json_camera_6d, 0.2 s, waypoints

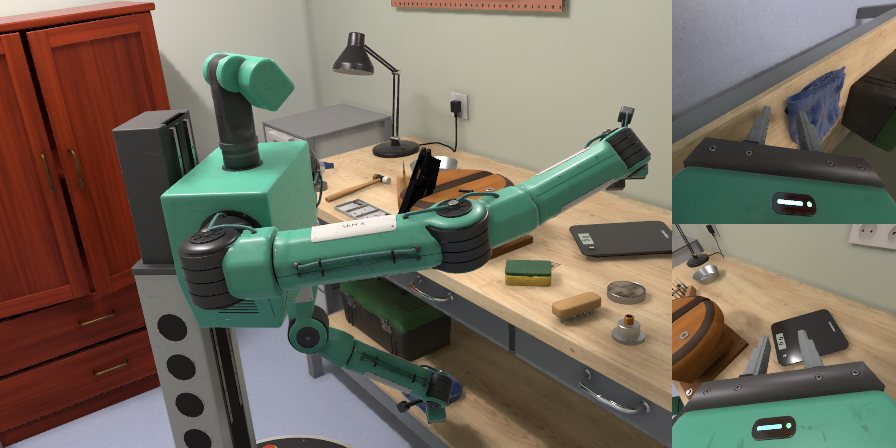R 562 -100 1421, 26 12 96, 97 -1 -26, 40. L 267 525 1954, 3 48 88, -13 -87 48, 38. Camera 1536, -11 -92 -38
{"right": {"position": [0.562, -0.100, 1.421], "rotation": [0.025, -0.992, 0.121, 0.966, -0.008, -0.259], "gripper": 0.040}, "left": {"position": [0.267, 0.525, 1.954], "rotation": [-0.991, 0.129, -0.033, -0.129, -0.867, 0.482], "gripper": 0.038}}

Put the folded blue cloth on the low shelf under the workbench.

{"right": {"position": [0.562, -0.100, 1.421], "rotation": [0.025, -0.992, 0.122, 0.966, -0.008, -0.259], "gripper": 0.040}, "left": {"position": [0.265, 0.528, 1.966], "rotation": [-0.985, 0.150, -0.080, -0.170, -0.867, 0.469], "gripper": 0.038}}
